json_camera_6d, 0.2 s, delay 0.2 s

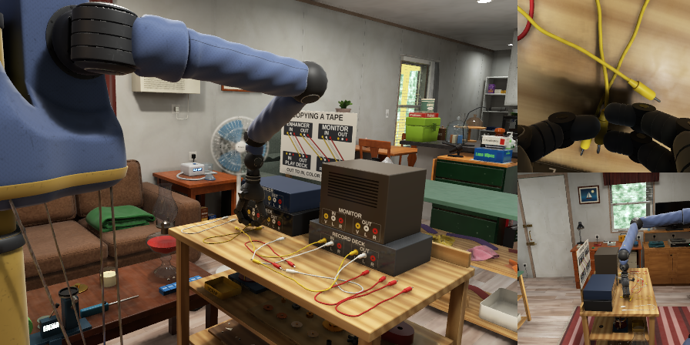R -32 211 1621, -5 98 20, -78 -16 60, 3, tips 0 -15 159, 15 10 160, -15 11 160. Base. Camera 1319, 3 -98 -18
{"arm": {"position": [-0.032, 0.211, 1.621], "rotation": [-0.619, 0.126, -0.776, -0.784, -0.162, 0.599], "gripper": 0.003, "thumb": [0.000, -0.015, 0.159], "index": [0.015, 0.010, 0.160], "middle": [-0.015, 0.011, 0.160]}, "base": [0.000, 0.000, 0.000]}

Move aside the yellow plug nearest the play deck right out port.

{"arm": {"position": [-0.080, 0.208, 1.654], "rotation": [-0.393, 0.153, -0.907, -0.919, -0.094, 0.382], "gripper": 0.000, "thumb": [0.000, -0.009, 0.155], "index": [0.015, 0.004, 0.158], "middle": [-0.015, 0.005, 0.157]}, "base": [0.000, 0.000, 0.000]}
